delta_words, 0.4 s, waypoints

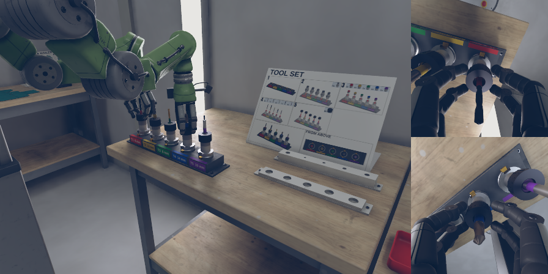R -74 308 839, 0 100 0, 23 0 -97, 36, tips 19 -26 146, 18 26 146, -18 26 146, -18 -26 146. L -259 308 1003, 0 100 0, -88 0 47, 35, tips 18 25 146, 18 -26 146, -18 -26 146, -18 25 146. Base. Camera 425, -1 38 93, 100 4 0

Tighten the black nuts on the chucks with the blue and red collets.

R left 1 ccw 50 open 1t500500500i500501500m500501500r500500500 L right 1 near 1 ccw 49 open 1t500500500i500501500m500500500r500500500 B500500500
